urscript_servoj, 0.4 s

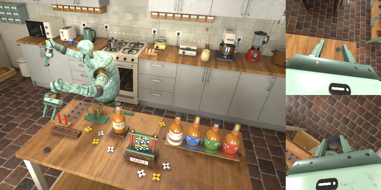R joints 111 54 -60 112 141 -139 -74, 515 -272 307, 40 1 -92, 4 -100 0, 43. L joints 119 70 -76 70 -153 105 1, 580 650 318, 48 43 -77, 66 -75 -1, 57. Torso joints 222. Base. Camera 512 1755 1106, -40 -74 -54, -88 47 2
servoj([1.9383, 0.9494, -1.0496, 1.9516, 2.4618, -2.4232, -1.2965]) # right
rq_move(156) # right
servoj([2.0841, 1.2304, -1.3327, 1.2205, -2.6674, 1.8327, 0.0141]) # left
rq_move(122) # left
set_torso([0.222])
set_base([0.000, 0.000, 0.0000])

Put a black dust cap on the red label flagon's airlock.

servoj([1.9405, 0.9485, -1.0513, 1.9517, 2.4630, -2.4242, -1.2945]) # right
rq_move(177) # right
servoj([2.0833, 1.2320, -1.3315, 1.2211, -2.6655, 1.8308, 0.0141]) # left
set_base([0.000, 0.000, -0.0902])
